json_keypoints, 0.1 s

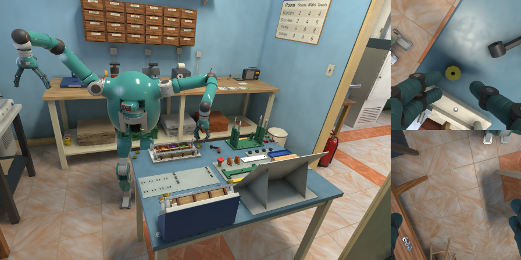R 373 -481 408, 0 0 -100, 0 100 0, 126, tips 0 -75 146, 12 74 147, -12 74 147. L 350 462 65, 1 0 -100, 71 70 1, 33, tips 0 25 146, 12 -25 147, -12 -24 147. Base. Camera 1650 128 805, -87 19 -45, 17 98 9
{"right": {"points": [372.8, -481.4, 527.5, 372.8, -554.3, 407.5, 372.9, -408.2, 407.6], "thumb": [0.0, -74.9, 145.6], "index": [11.5, 73.6, 146.7], "middle": [-11.5, 73.6, 146.7]}, "left": {"points": [348.5, 461.9, 185.1, 368.9, 480.4, 65.3, 331.2, 443.5, 64.8], "thumb": [0.0, 25.4, 145.9], "index": [11.5, -24.8, 146.7], "middle": [-11.5, -24.1, 146.8]}, "base": [0.0, 0.0, 0.000]}

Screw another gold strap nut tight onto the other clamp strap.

{"right": {"points": [373.1, -481.5, 527.7, 373.1, -554.4, 407.6, 373.3, -408.3, 407.8]}, "left": {"points": [348.0, 461.0, 175.1, 368.2, 479.6, 55.3, 331.0, 442.5, 54.8], "index": [11.5, -24.8, 146.0], "middle": [-11.5, -23.5, 146.8]}, "base": [0.2, 0.1, 0.000]}
